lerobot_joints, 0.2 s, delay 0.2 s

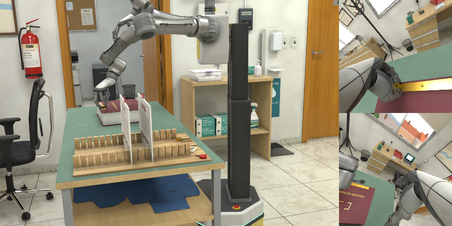R joints 102 32 -61 96 -110 99 -98, 557 76 1283, 0 0 -100, 100 0 0, 104, tips 9 -10 133, 25 112 135, 7 113 135, -11 113 131. L joints 81 60 -101 91 -125 67 -71, 661 341 947, 0 0 -100, -70 -71 0, 16, tips 16 -33 134, 26 -64 135, 7 -67 136, -11 -46 60. Torso joints 826. Base. Camera 211 2231 1333, 5 -97 -23, -100 -4 -3
{"right_j1.pos": 102.0, "right_j2.pos": 31.8, "right_j3.pos": -61.1, "right_j4.pos": 95.9, "right_j5.pos": -110.4, "right_j6.pos": 99.3, "right_j7.pos": -98.5, "right_grip.pos": 100, "right_thumb_x.pos": 8.8, "right_thumb_y.pos": -10.0, "right_thumb_z.pos": 133.1, "right_index_x.pos": 24.9, "right_index_y.pos": 112.2, "right_index_z.pos": 134.9, "right_middle_x.pos": 6.5, "right_middle_y.pos": 112.7, "right_middle_z.pos": 135.3, "right_ring_x.pos": -11.4, "right_ring_y.pos": 113.1, "right_ring_z.pos": 131.4, "left_j1.pos": 81.1, "left_j2.pos": 59.8, "left_j3.pos": -100.8, "left_j4.pos": 90.6, "left_j5.pos": -125.4, "left_j6.pos": 67.3, "left_j7.pos": -71.1, "left_grip.pos": 15, "left_thumb_x.pos": 15.7, "left_thumb_y.pos": -33.0, "left_thumb_z.pos": 134.3, "left_index_x.pos": 26.0, "left_index_y.pos": -64.0, "left_index_z.pos": 135.3, "left_middle_x.pos": 7.0, "left_middle_y.pos": -66.5, "left_middle_z.pos": 135.7, "left_ring_x.pos": -11.1, "left_ring_y.pos": -46.4, "left_ring_z.pos": 60.1, "t1.pos": 825.5, "forward.pos": 0.0, "left.pos": 0.0, "turn_left.pos": 0.0}

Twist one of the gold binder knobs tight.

{"right_j1.pos": 101.5, "right_j2.pos": 31.8, "right_j3.pos": -61.4, "right_j4.pos": 96.3, "right_j5.pos": -110.8, "right_j6.pos": 99.1, "right_j7.pos": -98.2, "right_grip.pos": 100, "right_thumb_x.pos": 8.8, "right_thumb_y.pos": -9.9, "right_thumb_z.pos": 133.1, "right_index_x.pos": 24.9, "right_index_y.pos": 112.2, "right_index_z.pos": 134.9, "right_middle_x.pos": 6.5, "right_middle_y.pos": 112.7, "right_middle_z.pos": 135.4, "right_ring_x.pos": -11.4, "right_ring_y.pos": 113.0, "right_ring_z.pos": 131.4, "left_j1.pos": 81.7, "left_j2.pos": 68.3, "left_j3.pos": -107.0, "left_j4.pos": 92.3, "left_j5.pos": -125.0, "left_j6.pos": 32.3, "left_j7.pos": -110.2, "left_grip.pos": 1, "left_thumb_x.pos": 15.2, "left_thumb_y.pos": -39.2, "left_thumb_z.pos": 132.8, "left_index_x.pos": 25.6, "left_index_y.pos": -62.2, "left_index_z.pos": 134.4, "left_middle_x.pos": 7.0, "left_middle_y.pos": -63.1, "left_middle_z.pos": 134.3, "left_ring_x.pos": -11.1, "left_ring_y.pos": -46.3, "left_ring_z.pos": 60.2, "t1.pos": 830.7, "forward.pos": 0.0, "left.pos": 0.1, "turn_left.pos": 0.0}
